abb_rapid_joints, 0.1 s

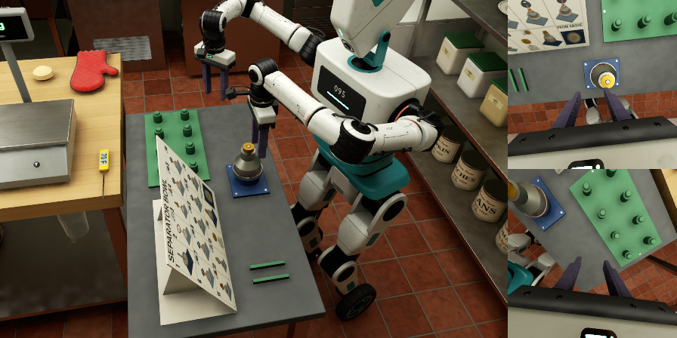R joints 126 69 -106 112 109 -102 17, 381 -338 1062, 0 0 -100, 45 -90 0, 54. L joints 108 7 -86 88 -72 96 -115, 401 -35 1062, 0 0 -100, -30 -95 0, 56. Torso joints 357. Base. Camera 967 785 1953, -40 -59 -70, -85 53 4
T_ROB_R: MoveAbsJ [126.1,69.3,-105.8,112.5,108.7,-102.1,16.9], vmax, fine, tool0;
T_ROB_R: g_MoveTo 53.6;
T_ROB_L: MoveAbsJ [108.4,6.7,-86.1,87.9,-72.1,96.3,-114.8], vmax, fine, tool0;
T_ROB_L: g_MoveTo 56.2;
Set_torso [357.4];
Set_base [0.0,0.0,0.0];

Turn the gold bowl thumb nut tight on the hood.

T_ROB_L: MoveAbsJ [109.7,15.3,-87.5,95.5,-70.0,95.7,-106.6], vmax, fine, tool0;
Set_base [-0.1,0.0,0.0];
